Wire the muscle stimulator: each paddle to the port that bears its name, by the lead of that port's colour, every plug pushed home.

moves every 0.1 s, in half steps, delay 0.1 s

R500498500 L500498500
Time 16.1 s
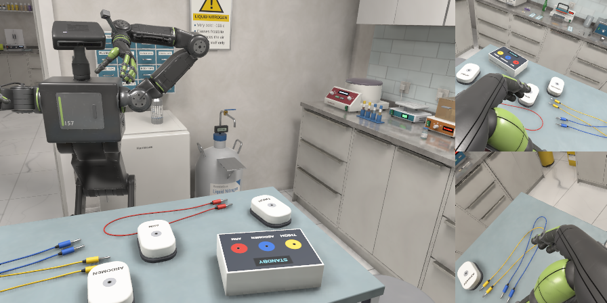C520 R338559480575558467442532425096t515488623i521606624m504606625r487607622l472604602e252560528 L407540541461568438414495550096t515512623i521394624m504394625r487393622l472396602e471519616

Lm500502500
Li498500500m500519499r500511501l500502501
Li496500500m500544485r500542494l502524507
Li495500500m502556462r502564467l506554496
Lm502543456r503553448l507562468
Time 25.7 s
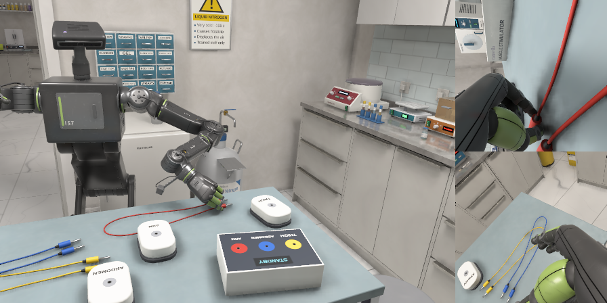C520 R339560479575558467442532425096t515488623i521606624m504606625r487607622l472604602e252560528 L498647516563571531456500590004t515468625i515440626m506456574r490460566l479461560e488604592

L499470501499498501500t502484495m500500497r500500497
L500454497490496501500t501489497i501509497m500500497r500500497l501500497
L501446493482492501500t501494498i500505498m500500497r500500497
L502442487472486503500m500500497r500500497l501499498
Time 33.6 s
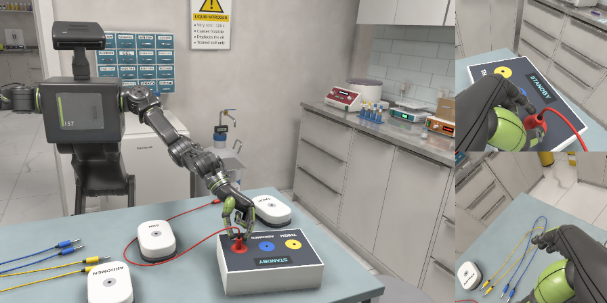C520 R339560479575558467442532425096t515488623i521606624m504606625r487607622l472604602e252560528 L511623441494569427400500508013t516472624i515433626m507455564r490458558l478459552e464609548

L463444525507512487500t500501500m500500506r500500504l500501503
L452450514511518480500i500501500m500500502r500500504l501502504
L446460502514520477500t500499501m500500502r500500502
L443468497517520475500i500501500m499500502r500500502l501501503
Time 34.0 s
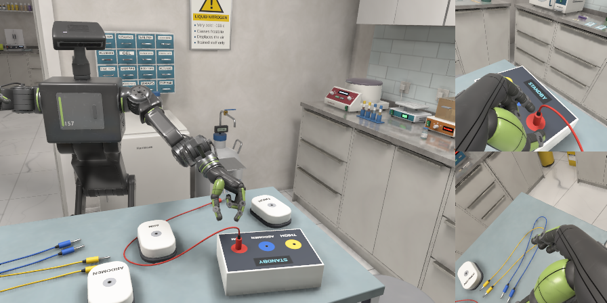C520 R339559479575558467442532425096t515488623i521606624m504606625r487607622l472604602e252560528 L503613445495573432402510517016t515475624i515431625m507456570r490459563l478461557e467611552

L441476494519520473500r500500502
L439482495517518475500m500500502r500500502l500500502
L439486495519518476500m500500502r500501501
L438490494520518475500m500500502r500501501
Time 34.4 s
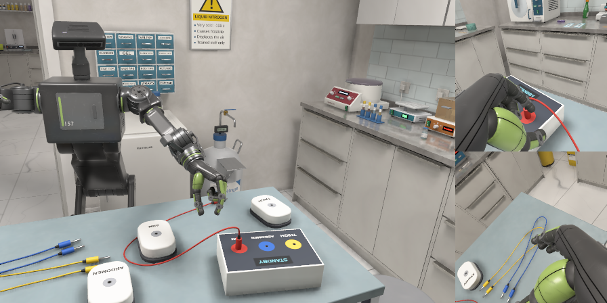C520 R339560479575558467442532425096t515488623i521606624m504606625r487607622l472604602e252560528 L489609444503583444410526535016t515474625i515431626m506456573r490459566l478461559e465609549

L438494494520516475500e489486480
L435496494520514475500m500500501
L436500495521514476500
L438504497524514476500
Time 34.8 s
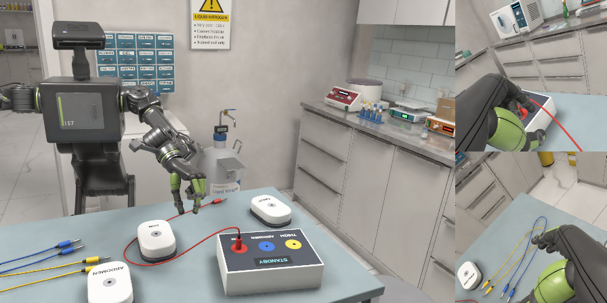C520 R339559479575558467442532425096t515488623i521606624m504606625r487607622l472604602e252560528 L477609443513589456420535548015t515474625i515431626m506457574r490460566l478461560e463607546

L443504500521512479500
L452506500519510482500
L460504500514508486500
L470504501511506489500
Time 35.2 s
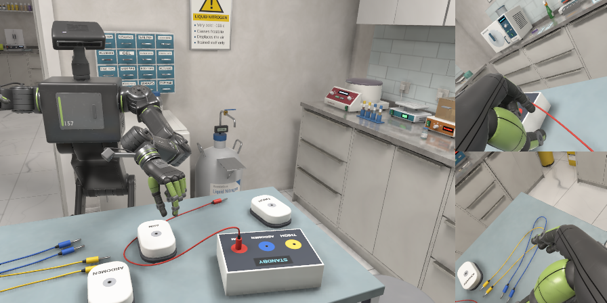C520 R338560479575558467442532425096t515488623i521606624m504606625r487607622l472604602e252560528 L466610443524592468430539560015t515474625i515431626m506457574r490460566l478461560e459606542

L480504503509506492500
L487502504507504496500
hold
L499498501500500500500
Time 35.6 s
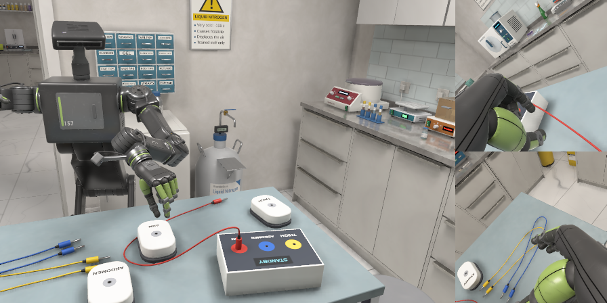C520 R338560479575558467442532425096t515488623i521606624m504606625r487607622l472604602e252560528 L462611443527592473434538565015t515474625i515431626m506457574r490460566l478461560e457606540

hold
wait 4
L501498504
hold
hold
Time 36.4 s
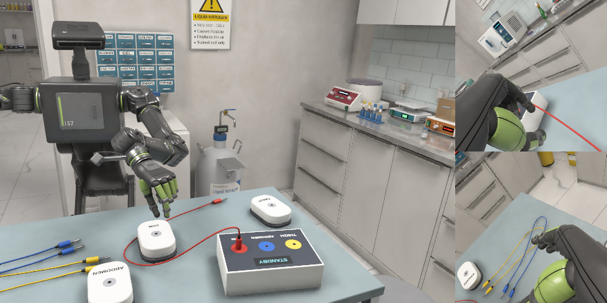C520 R338560479575558467442532425096t515488623i521606624m504606625r487607622l472604602e252560528 L462611443527592473434539564015t515474625i515431626m506457574r490460566l478461560e456606540

L501498501
hold
B503497500
B513490499
B526481498
B536473497
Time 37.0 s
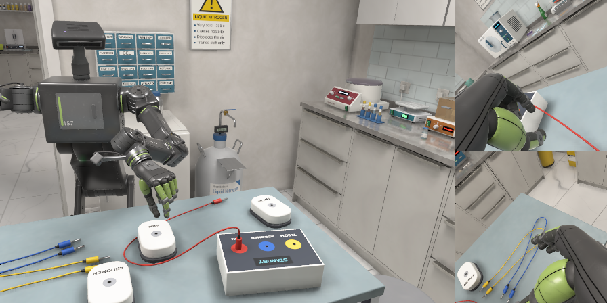C520 R338559479575558467442532425096t515488623i521606624m504606625r487607622l472604602e251560526 L461611442527592472434539564015t515474625i515431626m506457574r490460566l478461560e455606537

B540468497
B539469497
B532475498
B520484499
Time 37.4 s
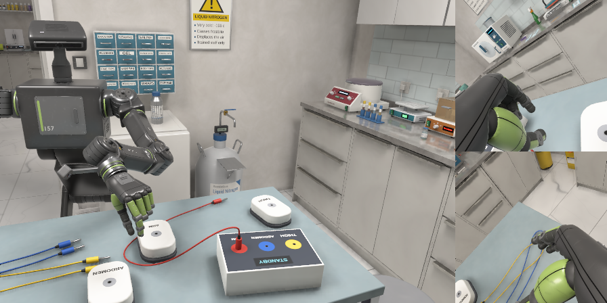C520 R325560458575558467442533426096t515488623i521606624m504606625r487607622l472604602e240560509 L448612421527592473435538565015t515474625i515431626m506457574r490460566l478461560e444605518

hold
hold
hold
hold
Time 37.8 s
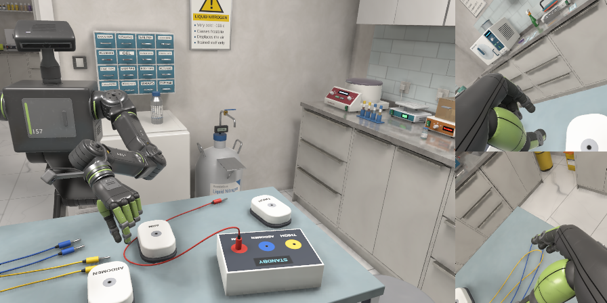C520 R323559455574558466442532425096t515488623i521606624m504606625r487607622l472604602e237559504 L446611417527592472435539565015t515474625i515431626m506457574r490460566l478461560e442606514

hold
hold
hold
hold
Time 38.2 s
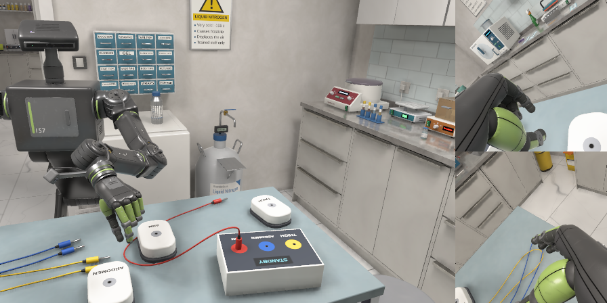C520 R322560453574558467441532426096t515488623i521606624m504606625r487607622l472604602e237560504 L446612416527592473435538565015t515474625i515431626m506457574r490460566l478461560e441606513

hold
hold
L494500503503502497500
L484502501506502494500
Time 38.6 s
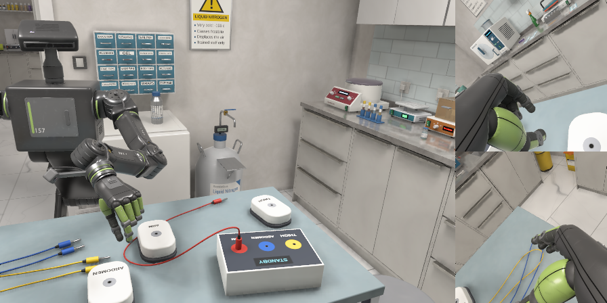C520 R322559454574558466441532426096t515488623i521606624m504606625r487607622l472604602e237560504 L446611417527592473435539565015t515474625i515431626m506457574r490460566l478461560e441606513

L475506503510504490500
L466510505516506487500
L456514510520508483500
L449518511526510480500
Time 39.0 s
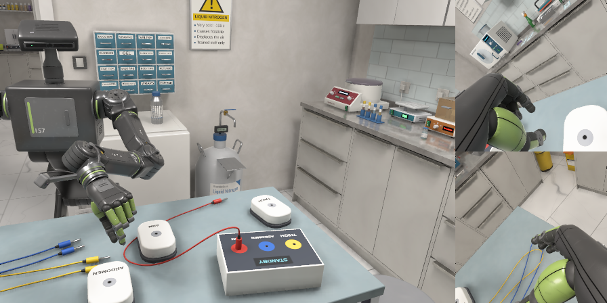C520 R322560454574558466441532426096t515488623i521606624m504606625r487607622l472604602e237560504 L441613417532592478439538570015t515474625i515431626m506457574r490460566l478461560e438605511

L446522514527512479500
L448522515527510482500
L450526518527510482500
L455528522527510482500
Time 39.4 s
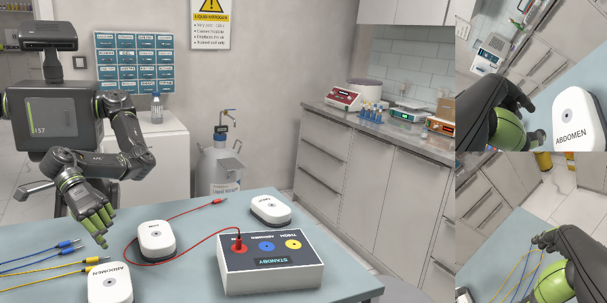C520 R322560454574558466441532426096t515488623i521606624m504606625r487607622l472604602e237560504 L430618420545589493450531581015t515474625i515431626m506457574r490460566l478461560e432605508

L459532527528510483500
L463534528530510485500
L469538531528510486500
L476542532528510486500
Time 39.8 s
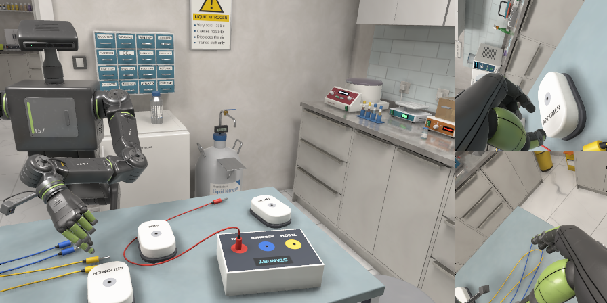C520 R322560454574558466441532426096t515488623i521606624m504606625r487607622l472604602e237560504 L421625425557582507460519590015t515474625i515431626m506457574r490460566l478461560e426606506

L483542528527510487500
L490538521523508489500e490504499
L493540516517506492500
L494538511510504496500
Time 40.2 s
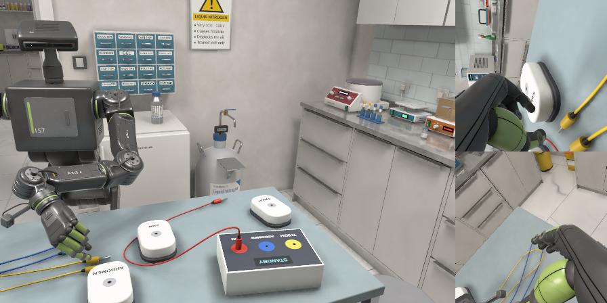C520 R322560454574558466441532426096t515488623i521606624m504606625r487607622l472604602e237560504 L417635432566572519469503595015t515474625i515431626m506457574r490460566l478461560e423609506

L496532507507502499500
L499520504
L500508503
hold
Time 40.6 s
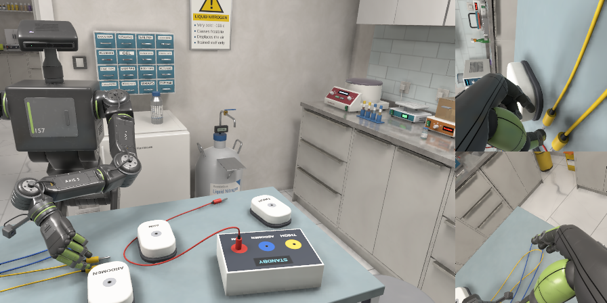C520 R322560454574558466441532426096t515488623i521606624m504606625r487607622l472604602e237560504 L416641433568570522470499595015t515474625i515431626m506457574r490460566l478461560e422610506

hold
hold
L504508499t500499500i500502500
L506518497497502500500
L504524499
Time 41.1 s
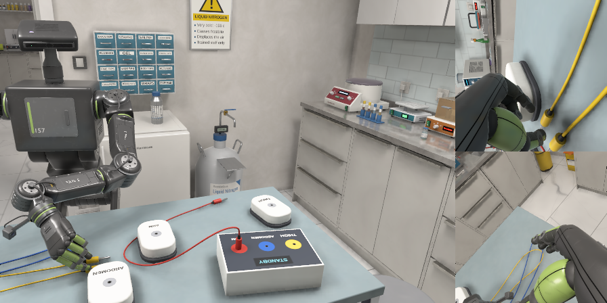C520 R322560454574558466441532426096t515488623i521606624m504606625r487607622l472604602e237560504 L416642432567571522470500595015t515474625i515432626m506457574r490460566l478461560e422611507

L503522500
L501516501
L501510501
hold
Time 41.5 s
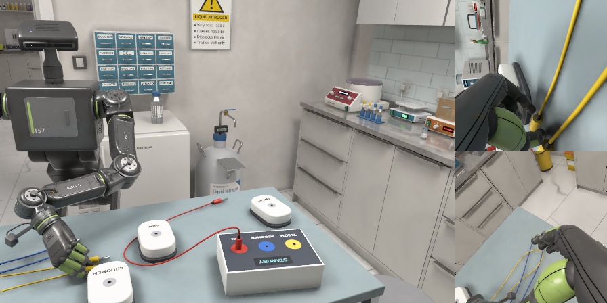C520 R322560454574558466441532426096t515488623i521606624m504606625r487607622l472604602e237560504 L416647432568571520471501596014t514473625i515433626m506457574r490460566l478461560e421613508

hold
hold
Lt501494500i500505500
L503500503
Lt501493500i500506500
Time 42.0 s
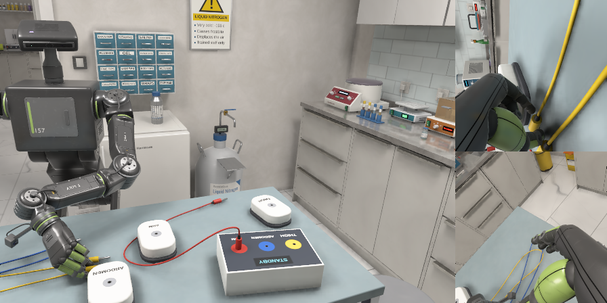C520 R322560454574558466441532426096t515488623i521606624m504606625r487607622l472604602e237560504 L416647432568571520471501596013t514473625i515433626m506457574r490460566l478461560e421613508

Lt501494500i501507500
L501500504t501494500i501507500
Lt501494499i501508499
Lt501496499i501507498
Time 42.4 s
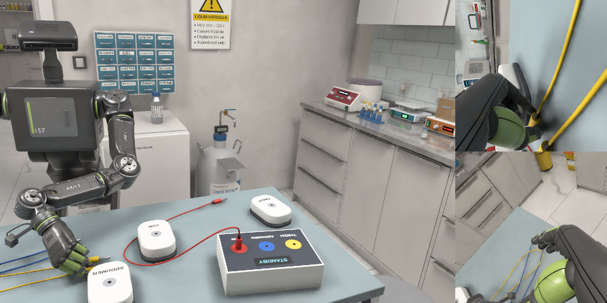C520 R322560454574558466441532426096t515488623i521606624m504606625r487607622l472604602e237560504 L416647432568571520471501596004t514466625i515438627m506457574r490460566l478461560e421613508

Lt501491497i502512496m500500498r500500498l501499498
L501498504t502486495i503517494m500500497r500500497
L504486504t502484494i503517494l501499497
L506470503499500501500t501487495i502514495m500500497r500500497
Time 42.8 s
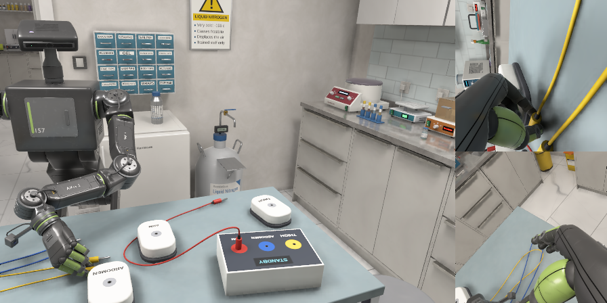C520 R322560454574558466441532426096t515488623i521606624m504606625r487607622l472604602e237560504 L416647432568571520471501596002t515465625i515440626m506456573r490460565l479460558e421613508

L513452504490498504500t501491497i502509497m500500497r500500497l500500498
L523440506482496507500t501493498i501508497m500500497l500500498
L534432509473494510500i501507498m500500497r500500497l500500498
L545428512469492511500m500500497l500500498e558488519
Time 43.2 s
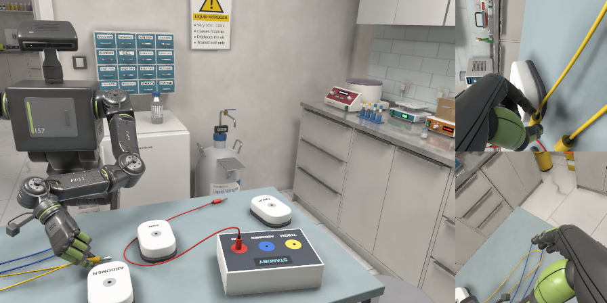C520 R322560454574558466441532426096t515488623i521606624m504606625r487607622l472604602e237560504 L420636432565575514469509595003t515466624i516440626m506456569r490460561l479460555e429611509

L555432516466490514500m500500497r500499498l500499498
L561434519466490514500
L568440523467490515500
L572446525469490517500r499499499
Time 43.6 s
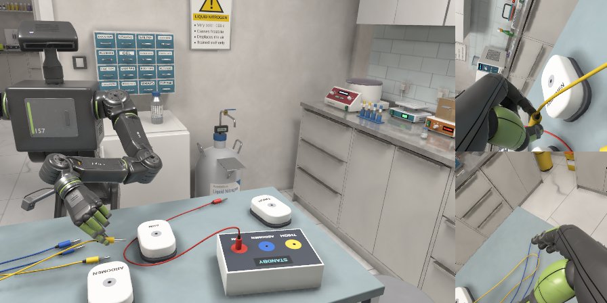C520 R322560454574558466441532426096t515488623i521606624m504606625r487607622l472604602e237560504 L429624434557582500462526589003t515466624i515440626m507456566r490459559l479459553e439610514

L576452529467490518500
L579454532469490520500
L583458536472488520500e558494558
L583464539472486520500e555492561
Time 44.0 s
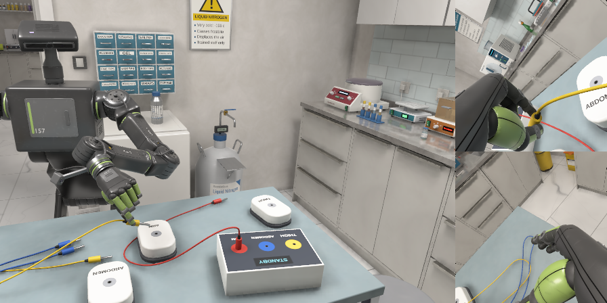C520 R322559454574558466441532426096t515488623i521606624m504606625r487607622l472604602e237560504 L445613439546587483451540577003t515466624i515440626m507456566r490458558l478459553e452610525

L586468542472486520500
L587472543473486521500
L587474546473486521500
L589478547474484522500
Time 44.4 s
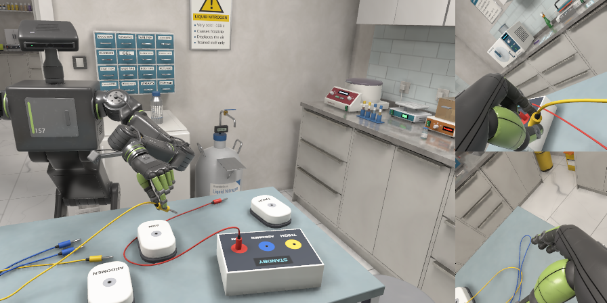C520 R322560454574558466441532426096t515488623i521606624m504606625r487607622l472604602e237560504 L463607447534589469437546563003t515466624i515440626m507456566r490458558l478459553e463609539

L589482550476484521500e538484578
L589486553476484521500
L589488556477482522500
L589492559480480522500
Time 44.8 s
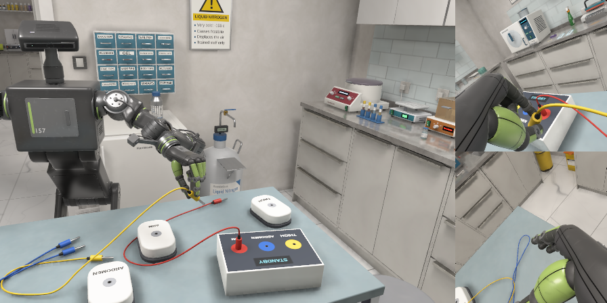C520 R322560454574558466441532426096t515488623i521606624m504606625r487607622l472604602e237560504 L483603457524586456423545546003t515466624i515440626m507456566r490458558l478459553e472606557

L586494559481480521500
L584496560480480520500
L584500563480478520500t501491498i501509498
L583504564481478521500t501492498i501508498
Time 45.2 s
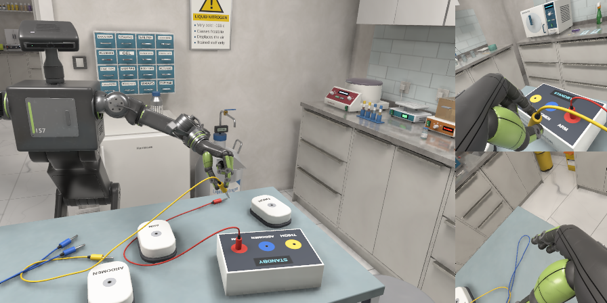C520 R323559454574558466441532426096t515488623i521606624m504606625r487607622l472604602e237560504 L504602470516582444410535525003t515466624i515440626m507456566r490458558l478459553e474604575

L580508567483478522500t501490497i501509497m500499499l500500499
L580510570483476520500t501492498i501508498r500499499
L577514573484474518500e481532521
L573518574487474518500t502490497i502509497e483526517
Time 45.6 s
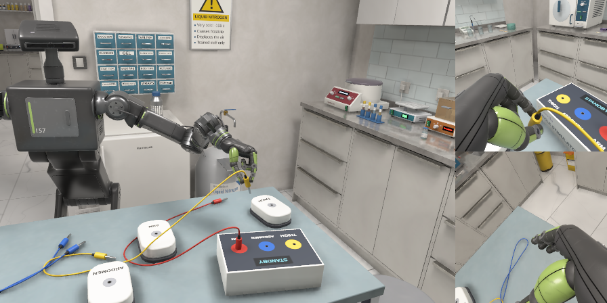C520 R323559454574558466441532426096t515488623i521606624m504606625r487607622l472604602e237560504 L520604482513577437403524508003t514466625i515440626m507455565r490458558l478459552e471611580

L569522575487474518500t501492498i501508498m500500499e481526515
L563528573486474517500t501491497i501508497e482526513
L550536565489474514500t502489497i501510497
L538540555491478511500t502491497i501509497r500500499
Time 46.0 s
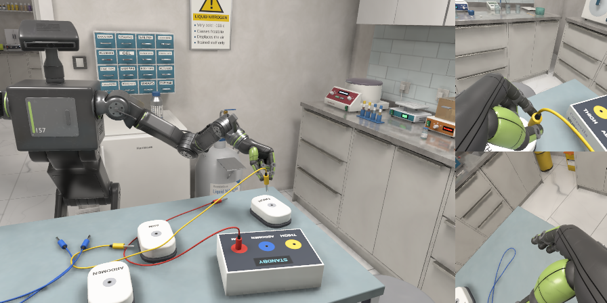C520 R323559454574558466441532426096t515488623i521606624m504606625r487607622l472604602e237560504 L536609498515572432401510488004t514466625i515440626m507455564r490457557l478459552e467616583

L524540538494484508500t502490497i501510497l500499499
L513538524496488504500t502491498i501508498
L504528513497494503500t502492498i501507498l501500500
L500518506m500500501r500500501
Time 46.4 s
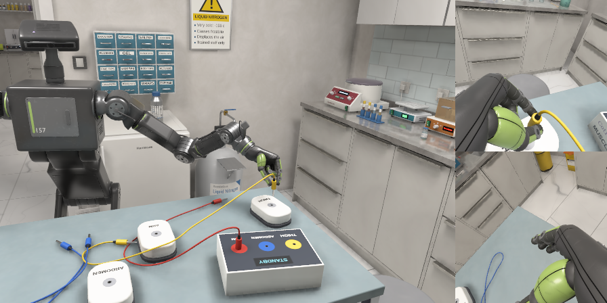C520 R323559454574558466441532426096t515488623i521606624m504606625r487607622l472604602e237560504 L542618506519569431403502475004t514466624i515440626m507455564r490458557l478458551e463622584

L497508503
Ll500500501
hold
L499496501
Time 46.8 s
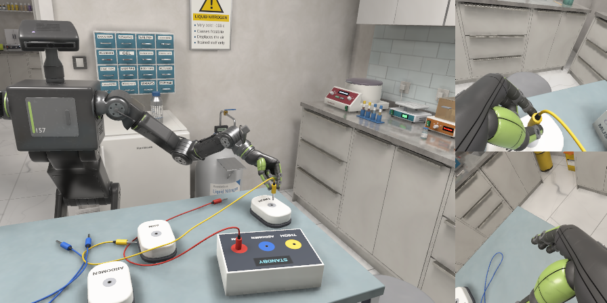C520 R323559454574558466441532426096t515488623i521606624m504606625r487607622l472604602e237560504 L542621507519569430403501474004t514466625i515440626m507455565r490458558l478459552e462623585

hold
hold
L496502499491500503500
L494508497484500507500
L496512499484500507500
